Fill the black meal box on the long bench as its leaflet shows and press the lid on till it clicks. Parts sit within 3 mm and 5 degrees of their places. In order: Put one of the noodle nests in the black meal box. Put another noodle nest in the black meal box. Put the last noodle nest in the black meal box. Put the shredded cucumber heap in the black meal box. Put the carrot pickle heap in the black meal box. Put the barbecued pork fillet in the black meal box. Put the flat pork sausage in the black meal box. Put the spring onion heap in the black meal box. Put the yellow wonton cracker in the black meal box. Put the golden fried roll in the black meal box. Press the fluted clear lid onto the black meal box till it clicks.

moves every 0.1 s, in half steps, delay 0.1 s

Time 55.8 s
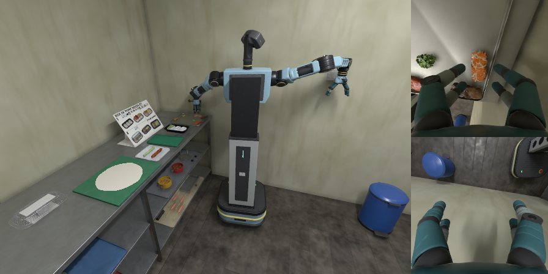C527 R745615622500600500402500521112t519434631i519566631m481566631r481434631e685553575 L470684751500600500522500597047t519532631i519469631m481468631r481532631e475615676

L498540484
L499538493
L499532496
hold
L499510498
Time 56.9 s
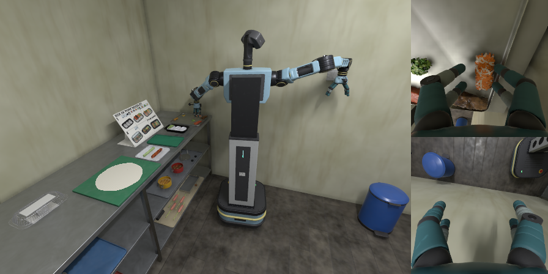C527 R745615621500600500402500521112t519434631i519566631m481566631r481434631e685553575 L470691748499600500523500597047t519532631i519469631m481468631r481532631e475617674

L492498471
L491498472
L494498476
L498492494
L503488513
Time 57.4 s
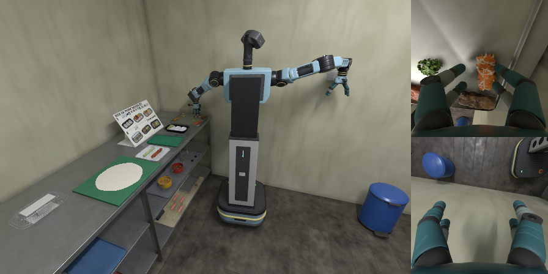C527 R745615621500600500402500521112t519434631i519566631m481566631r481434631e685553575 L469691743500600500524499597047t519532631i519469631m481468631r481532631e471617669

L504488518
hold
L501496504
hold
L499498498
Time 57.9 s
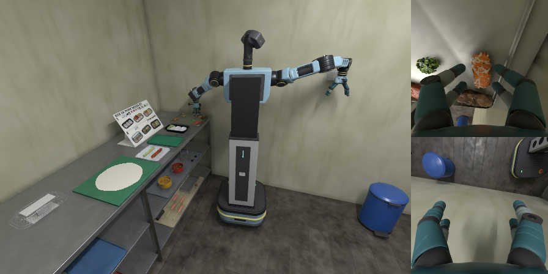C527 R745615622500600500402500521112t519434631i519566631m481566631r481434631e685553575 L470689746501600500524500597047t519532631i519469631m481468631r481532631e472617671

hold
L494504502500496500500
L488510507500488500500
L486518508500486503500
L489522506
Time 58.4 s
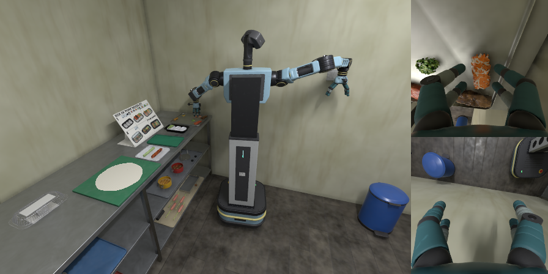C527 R745615621500600500402500521112t519434631i519566631m481566631r481434631e685553575 L469690746501600500522500598047t519532631i519469631m481468631r481532631e473617672

L494520502
L497512500
hold
hold
Lt500488500i500511501m500512501r500488501
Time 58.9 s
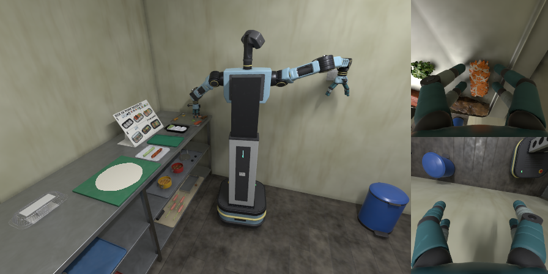C527 R745615621500600500402500521112t519434631i519566631m481566631r481434631e685553575 L468693747499600500517500598047t519532631i519469631m481468631r481532631e476617674

hold
Lt500495499i500504500m500504500r500495500
Lt500497498i500506498m500505498r500495498
Lt500493497i500512496m500511496r500490496
Lt500491498i500514496m500514496r500487496
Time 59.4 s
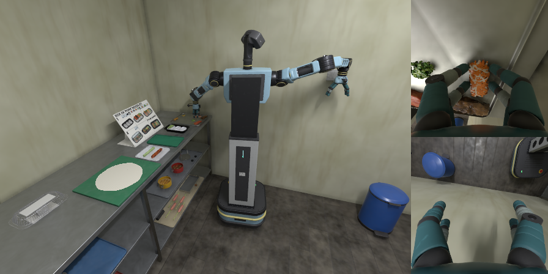C527 R745615621500600500402500521112t519434631i519566631m481566631r481434631e685553575 L468693747499600500518500598033t519524631i519475631m481475631r481525631e476617674

hold
hold
hold
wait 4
Le509508498
Le516516498
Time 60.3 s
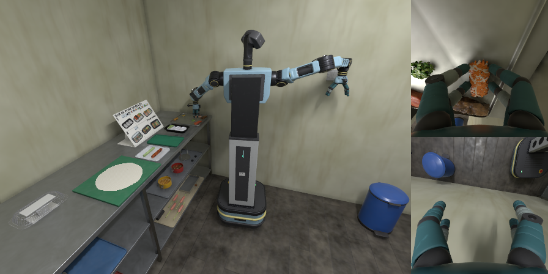C527 R745615621500600500402500521112t519434631i519566631m481566631r481434631e685553575 L468693747499600500518500598031t519523631i519475631m481476631r481524631e476617674

Le520522497
hold
L498500497e514514499
hold
hold
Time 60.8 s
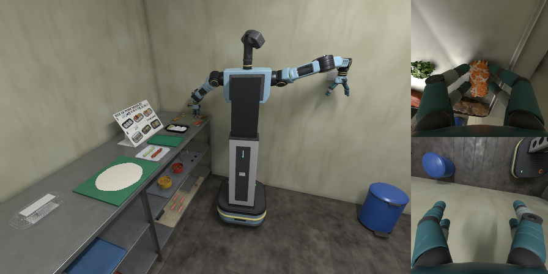C527 R745615621500600500402500521112t519434631i519566631m481566631r481434631e685553575 L468693747500600500518500598031t519523631i519475631m481476631r481524631e479621674

hold
hold
L499496498
L499476498
L498450497502496499500
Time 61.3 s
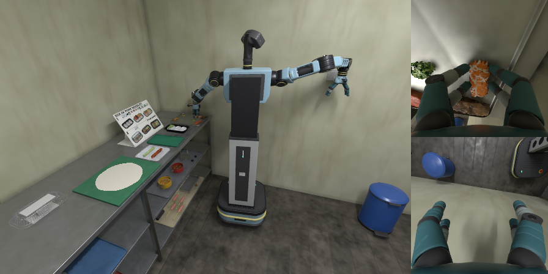C527 R745615621500600500402500521112t519434631i519566631m481566631r481434631e685553575 L468693747499600500518500598031t519523631i519475631m481476631r481524631e479621673

L491426485503484498500
L481414469506470498500
L467418447506462498500e442494431
L456434428507458499500e441494414
L447454412507456499500e445496403
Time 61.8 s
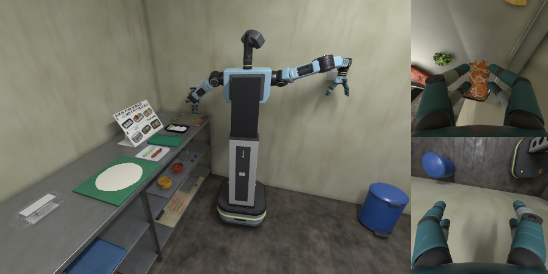C527 R745615621500600500402500521112t519434631i519566631m481566631r481434631e685553575 L464679742500600504501496600031t519523631i519475631m481476631r481524631e471620666

L442470406507454499500e453496397
L439484403506454501500e464500396
L438492401506454501500e479504398
L437496400506454501500e491510398
L437498400507454502500e503514399
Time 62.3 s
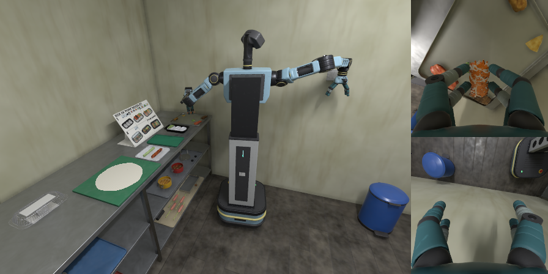C527 R745615621500600500402500521112t519434631i519566631m481566631r481434631e685553575 L453674723497600509470490595031t519523631i519475631m481476631r481524631e462620644

L436500398505454504500
L436502398504454505500
L436502398504454505500
L437502400505454506500
L437502400505454506500
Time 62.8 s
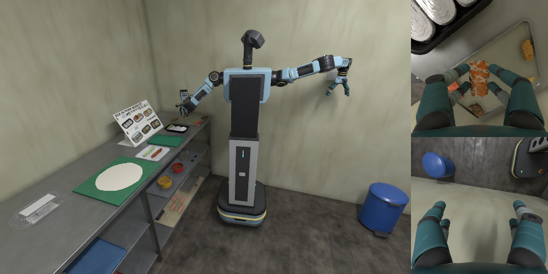C527 R745615621500600500402500521112t519434631i519566631m481566631r481434631e685553575 L440673703492599512442485580031t519523631i519475631m481476631r481524631e464623624

L437502400505454506500
L439504398503454508500
L439506398503454508500
L439510403503454508500e539508449
L444516409502456506500e536510459
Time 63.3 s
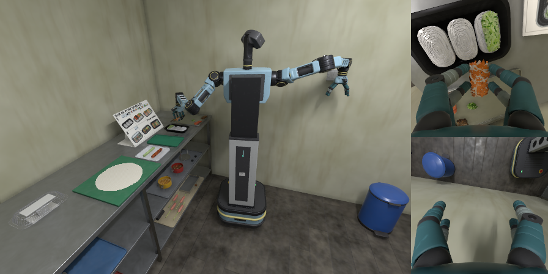C527 R745615621500600500402500521112t519434631i519566631m481566631r481434631e685553575 L427674681483598512419479554031t519523631i519475631m481476631r481524631e472624607

L455524426502462506500
L467528445499470506500
L479522466
L488512484500490503500
hold
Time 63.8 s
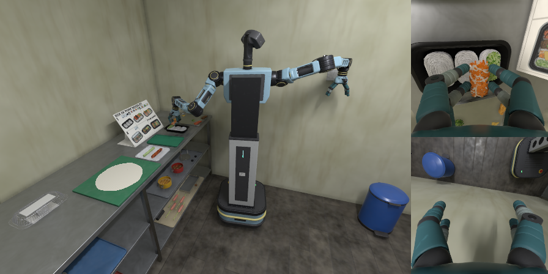C527 R745615621500600500402500521112t519434631i519566631m481566631r481434631e685553575 L420678670478597509411476538031t519523631i519475631m481476631r481524631e476626603

L499502498
hold
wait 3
L500502503
hold
hold
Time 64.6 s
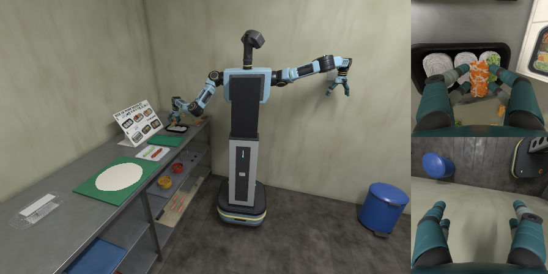C527 R745615621500600500402500521112t519434631i519566631m481566631r481434631e685553575 L420678670477597509410475537031t519523631i519475631m481476631r481524631e477626603

hold
hold
L498514501
L498526501
L498536501
L498540501
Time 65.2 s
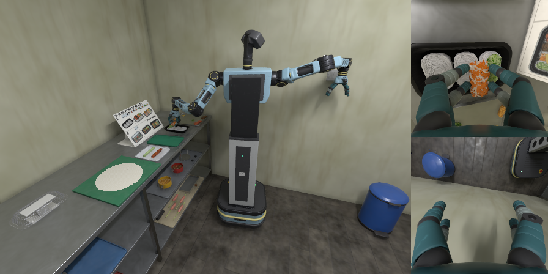C527 R745615621500600500402500521112t519434631i519566631m481566631r481434631e685553575 L420681670477597509410476537031t519523631i519475631m481476631r481524631e477626604

L498536501
L498528501t500495498i500510497m500509497r500491497
Lt500498499i500504499m500503499r500497499
Lt500501500i500499500m500499500r500501500
Lt500503500i500497500m500497500r500503500
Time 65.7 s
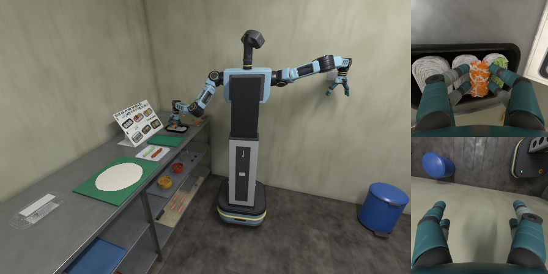C527 R745615621500600500402500521112t519434631i519566631m481566631r481434631e685553575 L420687670477597509410476537032t519524630i519475631m481476631r481525631e478627604

Lt500504500i500496500m500496500r500504500
hold
Lt500503500
hold
Lm500499500
hold
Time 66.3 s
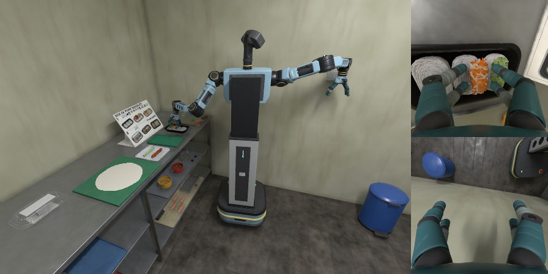C527 R745615621500600500402500521112t519434631i519566631m481566631r481434631e685553575 L420687670477597509410475537042t519529631i519471631m481471631r481529631e478627604

hold
L500478500
L504454505500502500500
L523434523499504498500
L547434547496508495500t500503500i500497500m500497500r500504500
L570448570497510492500
L583466587495512491500
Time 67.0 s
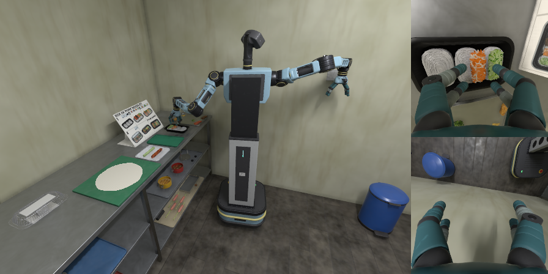C527 R745615621500600500402500521112t519434631i519566631m481566631r481434631e685553575 L423678673478597509411476538043t519530631i519470631m481470631r481530631e476626604

L591482594495514491500
L593492597495514491500
L596496597495514491500e468498566
L596498597497512490500e465492573
L596498597497512490500e457480579
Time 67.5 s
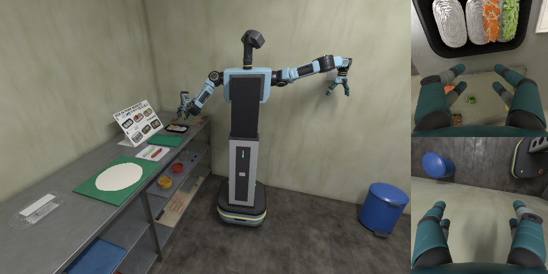C527 R745615621500600500402500521112t519434631i519566631m481566631r481434631e685553575 L443674694484599507414483548048t519532631i519468631m481468631r481533631e469627618

L597500595496512488500e466484587
L597500595494512489500
L595500596495512491500
L595500596495514491500
L595500596497514490500e510498607
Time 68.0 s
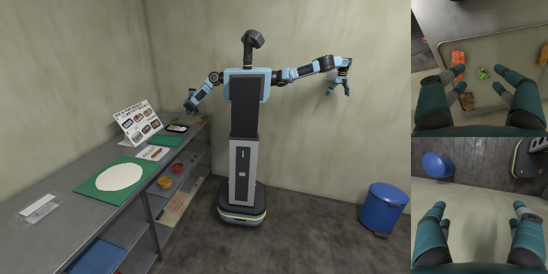C527 R745615621500600500402500521112t519434631i519566631m481566631r481434631e685553575 L462674712490599504417490555048t519532631i519468631m481468631r481533631e465625633

L595504596497512490500e518494608
L591510594497512490500
L585518586497512492500
L573528575497510492500
L555538554498510494500
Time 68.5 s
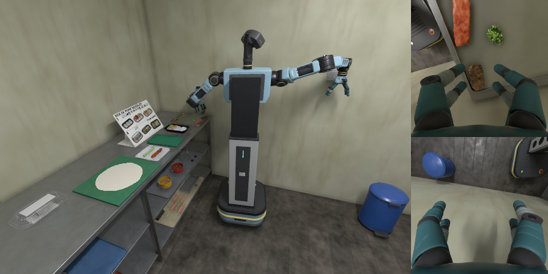C527 R745615621500600500402500521112t519434631i519566631m481566631r481434631e685553575 L483676733497600500422497563048t519532631i519468631m481468631r481533631e472625659

L535544536
L519534518
L506518508502502499500
hold
L500502500
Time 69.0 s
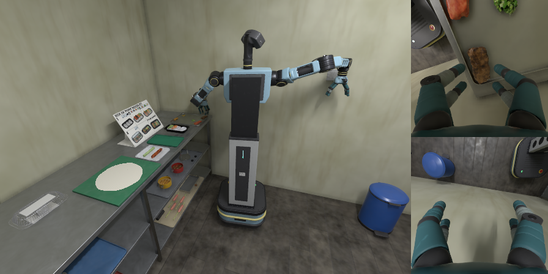C527 R745615621500600500402500521112t519434631i519566631m481566631r481434631e685553575 L489683739499600499424500565048t519532631i519468631m481468631r481533631e477626664

hold
hold
L488506504502488499500
L479514509502476499500
L479526509502472499500
L485536507502476499500
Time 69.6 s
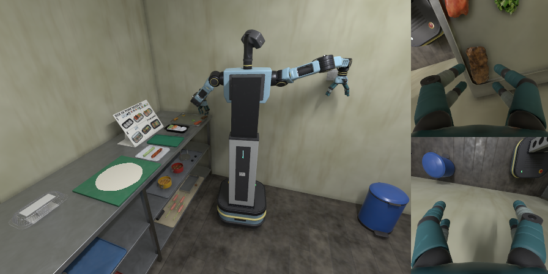C527 R745615621500600500402500521112t519434631i519566631m481566631r481434631e685553575 L487684740500600500420500560048t519532631i519468631m481468631r481533631e478627664

L492538503
L496532501
L497520500
L499510498500498500500
hold
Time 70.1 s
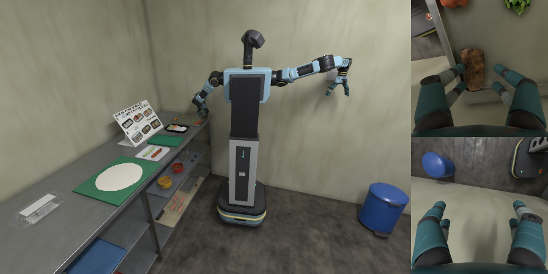C527 R745615621500600500402500521112t519434631i519566631m481566631r481434631e685553575 L486691741500600500415500553048t519532631i519468631m481468631r481533631e479628665

hold
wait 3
L498498497
hold
hold
hold
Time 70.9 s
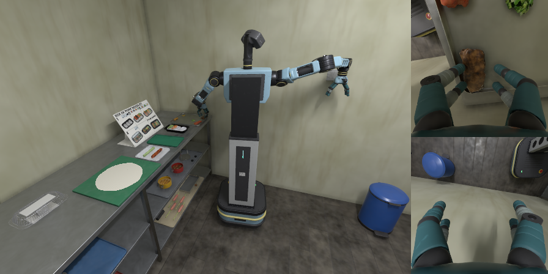C527 R745615621500600500402500521112t519434631i519566631m481566631r481434631e685553575 L486691741500600500415500552048t519532631i519468631m481468631r481533631e479628665

L490500500
L482500504
L475500504
L474498505
L472498507
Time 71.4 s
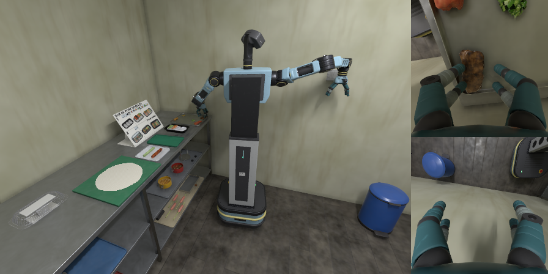C527 R745615621500600500402500521112t519434631i519566631m481566631r481434631e685553575 L483691741500600500415500552048t519532631i519468631m481468631r481533631e479627666

L476498506
L487496500
L502492493
L511490489
L513490487
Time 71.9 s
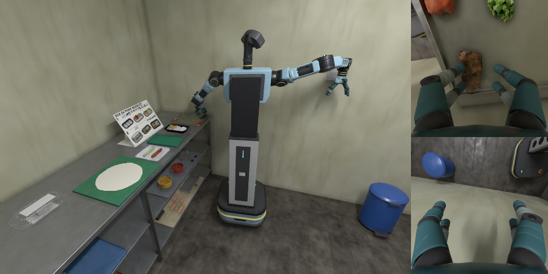C527 R745615621500600500402500521112t519434631i519566631m481566631r481434631e685553575 L481690742500600500415500552048t519532631i519468631m481468631r481533631e478626666

L511494491
Le504506495
hold
L499500498
hold
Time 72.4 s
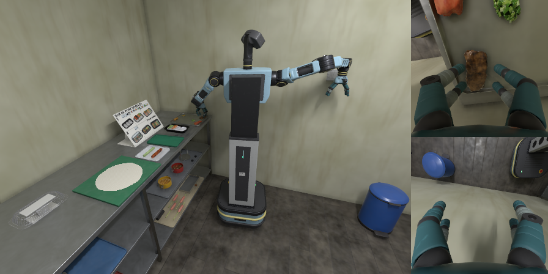C527 R745615621500600500402500521112t519434631i519566631m481566631r481434631e685553575 L483689740500600500415500552048t519532631i519468631m481468631r481533631e478627664

hold
L498504484500506500500t500499500i500503500m500503500r500498500
L498512474500510500500t500495500i500508499m500508499r500492499
L496520475t500499500i500502500m500502500r500498500
L498524484t500495499i500506499m500506499r500493499
L498520494500502500500t500499500i500502500m500502500r500498500
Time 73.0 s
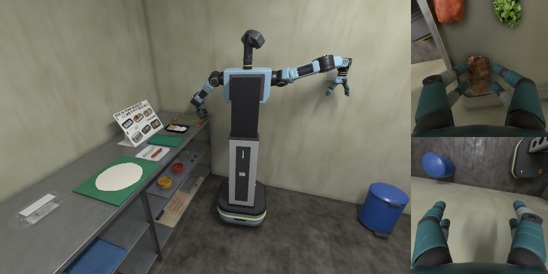C527 R745615621500600500402500521112t519434631i519566631m481566631r481434631e685553575 L482691737500600500417500556041t519530631i519472631m481472631r481529630e477628661

Lt500495500i500507499m500507499r500493499
L499504498t500501501i500497501m500497501r500502501
Lt500496501i500499501m500503501r500497501
Lt500496501m500498501r500502501
Lt500495500
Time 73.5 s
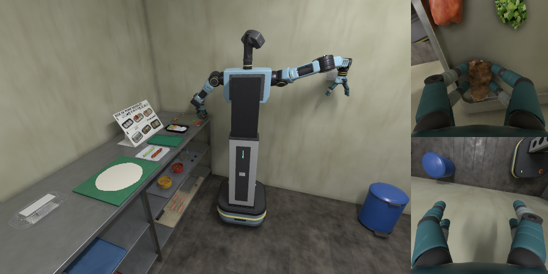C527 R745615621500600500402500521112t519434631i519566631m481566631r481434631e685553575 L482693737500600500417500556035t519525631i519474631m481475631r481525631e477628661

Lt500494500m500499500
Lt500497499i500505499m500506499r500495499
Lt500495498i500511497m500511497r500489497
Li500512497m500511497
Lt500495498
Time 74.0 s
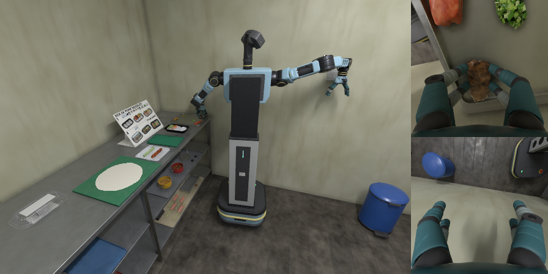C527 R745615621500600500402500521112t519434631i519566631m481566631r481434631e685553575 L482693737500600500417500556029t519521631i519476631m481477631r481524630e477628661

Li500509498
Lr500491498
Lt500495499m500509498
Li500509498
hold
L499486498t500494498i500510497m500510497r500490497
L499462498
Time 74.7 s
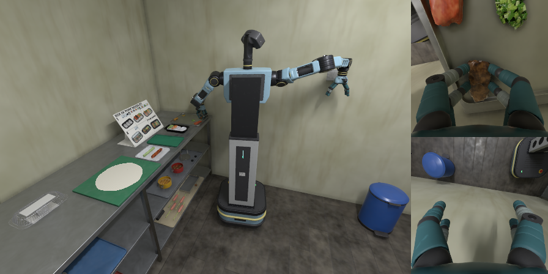C527 R745615621500600500402500521112t519434631i519566631m481566631r481434631e685553575 L482693737500600500417500556028t519521631i519477631m481478631r481523630e477628661

L491432489501498502500r500489497
L478408472504496505500t500496499i500507498m500510497r500490497e461484467
L460408445505494506500t500496500i500506499m500508499r500493499e449480441
L444426422505492506500t500505502i500494503m500494503r500506503e443478420
L453454433t500505503i500494504m500493504r500507504
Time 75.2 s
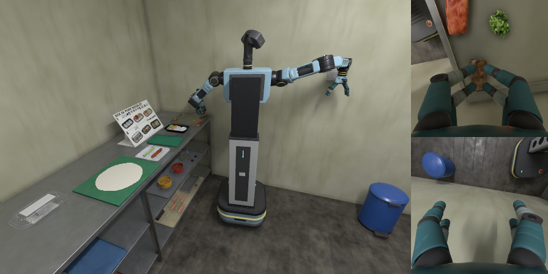C527 R745615622500600500402500521112t519434631i519566631m481566631r481434631e685553575 L478679732497600503416496554008t519513629i519488628m481490628r481511628e469625653

Li500494503m500493503
hold
L495498496498500501500
Lm500499500
L499500498
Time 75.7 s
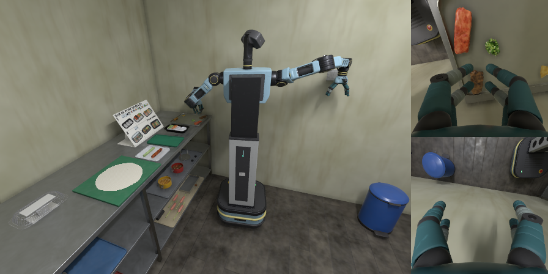C527 R745615621500600500402500521112t519434631i519566631m481566631r481434631e685553575 L474675725496600503415495553020t519519631i519482631m481482631r481518631e466623648

hold
hold
L512500519499504498500
L528502539498506497500
L541512559498510494500
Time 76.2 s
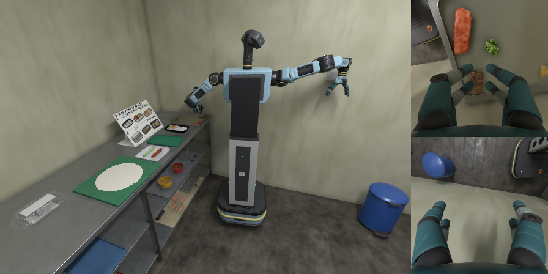C527 R745615621500600500402500521112t519434631i519566631m481566631r481434631e685553575 L475675727496600503416495554020t519519631i519482631m481481631r481518631e467623651

L546526566498510494500t500505500i500494500m500495500r500505500
L536538553498510494500t500510500i500490500m500490500r500510500
L524544534498508494500i500491500
L512534516500506497500
L504520505
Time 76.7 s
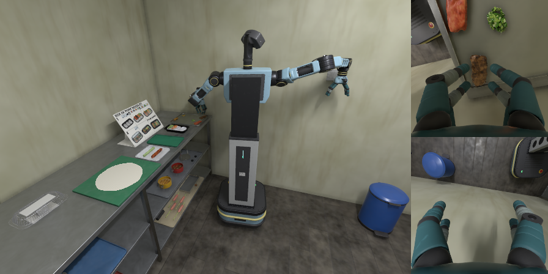C527 R745615622500600500402500521112t519434631i519566631m481566631r481434631e685553575 L482681737500600500419500559038t519528632i519473631m481473631r481527631e473625662

hold
hold
hold
hold
L500514500499498498500
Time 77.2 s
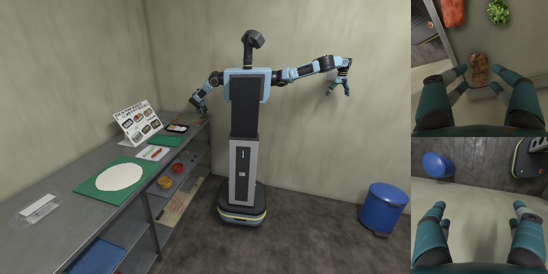C527 R745615621500600500402500521112t519434631i519566631m481566631r481434631e685553575 L483683738500600500420499560040t519528631i519472631m481472631r481528631e474625662

L501530502499496498500
L502546503499494498500
L502550503
L501546502500496500500
L500536500
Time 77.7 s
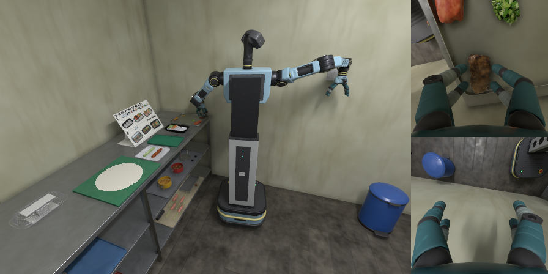C527 R745615621500600500402500521112t519434631i519566631m481566631r481434631e685553575 L483690738501600499418501558040t519528631i519472631m481472631r481528631e476626663

L499522498
hold
hold
Lt500494500i500505500m500506500r500494500
hold
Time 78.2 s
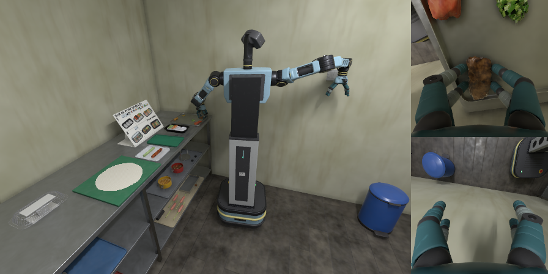C527 R745615621500600500402500521112t519434631i519566631m481566631r481434631e685553575 L483694739500600500418500557039t519528631i519472631m481473631r481527631e478627663

Li500505500
Lt500494500i500501500m500501500r500499500
Lt500496499i500505499m500505499r500494499
Lt500494498i500511497m500511497r500489497
Lt500491497i500515495m500515495r500485495
hold
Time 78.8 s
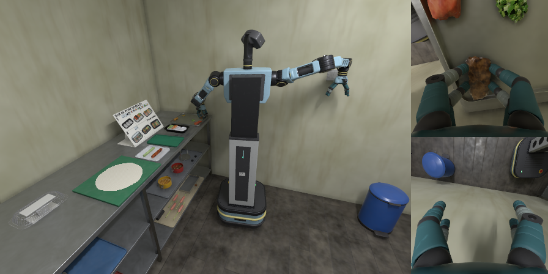C527 R745615621500600500402500521112t519434631i519566631m481566631r481434631e685553575 L483694739500600500418500557029t519522631i519477631m481477631r481523631e477627663

Lr500487496
Lm500513496
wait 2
L499476498
L496448495e487496490
L484416479502496503500e469488473
L470404458504494505500e452482454
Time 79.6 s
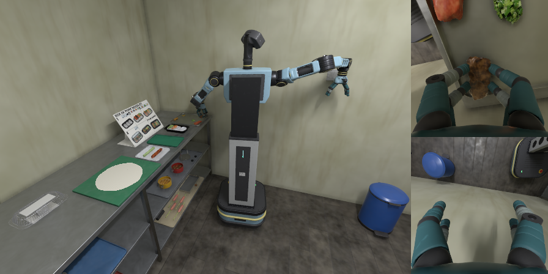C527 R745615622500600500402500521112t519434631i519566631m481566631r481434631e685553575 L483687738500600500417500557029t519522631i519477631m481477631r481523631e475627662

L450412430505492506500e439476428
L433434408503492508500e435474406
L422458393505492509500e442474390
L419478386505490509500e455478380
L417490384505490509500e473482377
